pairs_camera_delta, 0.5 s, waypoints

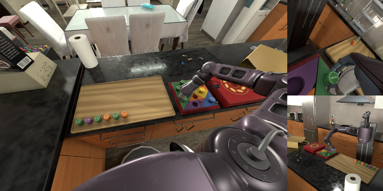R 245 17 592, 0 58 82, -90 35 -24, 26, tips 13 19 104, 20 57 105, 5 58 105, -8 35 48, -18 35 44. Base. Head -19 56. Camera 545, 0 -56 -83

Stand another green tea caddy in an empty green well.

position x=+0 y=+0 z=+0 rotation rx=+0.0 ry=+0.1 rz=+0.0 grip=+5 thumb thumb_x=+0 thumb_y=-3 thumb_z=+0 index index_x=-1 index_y=+3 index_z=+0 middle middle_x=+0 middle_y=+3 middle_z=+0 ring ring_x=+0 ring_y=+0 ring_z=+0 little little_x=+1 little_y=-1 little_z=+1 | base forward=+0 left=+0 turn_left=+0.0 | head pan=+0.2 tilt=-0.1
